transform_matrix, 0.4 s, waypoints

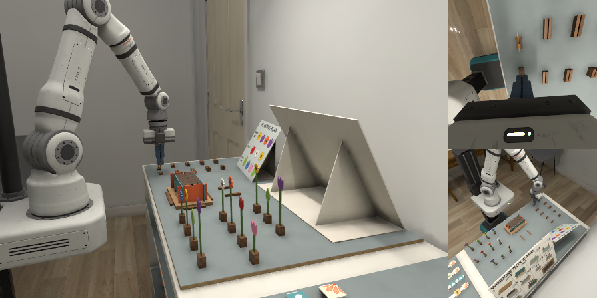R 383 242 60, 0 0 -100, 100 -8 0, 1. Camera 161 -956 359, 36 91 -21, 93 -37 -1
matrix: 0.077 0.997 0.001 0.383 0.997 -0.077 -0.002 0.242 -0.002 0.001 -1.000 0.060; gripper: 0.001

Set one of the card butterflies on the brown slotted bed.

matrix: 0.077 0.997 0.001 0.387 0.997 -0.077 -0.002 0.174 -0.002 0.001 -1.000 0.102; gripper: 0.000
